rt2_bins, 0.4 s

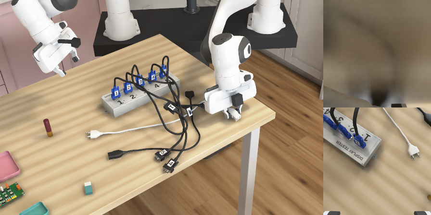R 725 -461 997, 15 45 -88, 94 -34 -1, 79. L 802 114 816, 24 14 -96, -50 87 0, 30. Camera 2045 -56 1852, -78 -5 -63, -2 100 -6

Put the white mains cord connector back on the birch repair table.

0 128 128 128 128 128 128 2 128 128 131 128 128 128 96
